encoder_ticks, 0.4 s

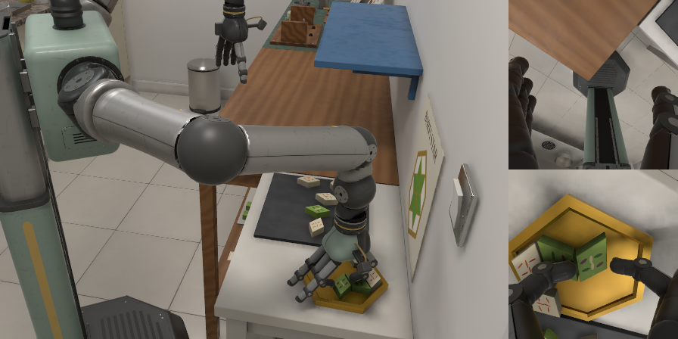R joints 116 71 -129 90 -75 7 -67, 482 -530 27, 1 -2 -100, -100 9 -1, 33, tips 0 -26 129, 23 100 131, 0 24 131, -23 101 131. L joints 141 23 -117 108 -72 42 -100, 473 107 272, 0 0 -100, 0 -100 0, 126, tips 0 76 145, 23 -74 147, 0 -74 147, -23 -74 147. Torso joints 688. Base. Camera 34 -1141 741, 32 79 -52, 93 -37 2
3367,2853,576,3072,1194,2130,1281,33,0,-26,129,23,100,131,0,24,131,-23,101,131,3648,2314,714,3275,1233,2526,912,126,0,76,145,23,-74,147,0,-74,147,-23,-74,147,688,0,0,2048

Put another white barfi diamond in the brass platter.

3383,2843,596,3092,1162,2136,1328,33,0,-27,129,23,103,128,0,24,131,-23,103,128,3648,2314,714,3275,1233,2526,911,126,0,76,145,23,-74,147,0,-74,147,-23,-74,147,688,0,0,2048
